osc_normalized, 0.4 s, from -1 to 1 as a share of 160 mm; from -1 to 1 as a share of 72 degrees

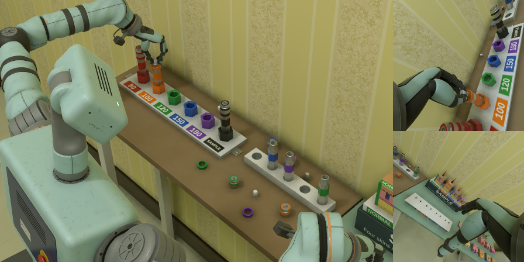R 317 -471 329, 0 0 -100, 100 0 0, 81, tips 13 -10 103, 18 89 104, 3 90 105. L 509 481 126, 0 0 -100, -92 38 0, 6, tips 13 -29 104, 20 -49 105, 6 -48 105. Base. Camera -212 -875 1237, 39 63 -67, 82 -57 -5

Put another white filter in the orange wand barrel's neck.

[0.000, 0.000, 0.000, 0.000, 0.000, 0.000, -1.00, 0.000, 0.000, 0.000, 0.000, 0.000, 0.000, 0.000, 0.000, 0.000, 0.000, 0.000, 0.000, 0.000, 0.000, 0.003, 0.89, -0.001, 0.016, 0.004, 0.000, 0.000, 0.000, -0.006, -0.007, 0.000, 0.000, 0.000, 0.000]
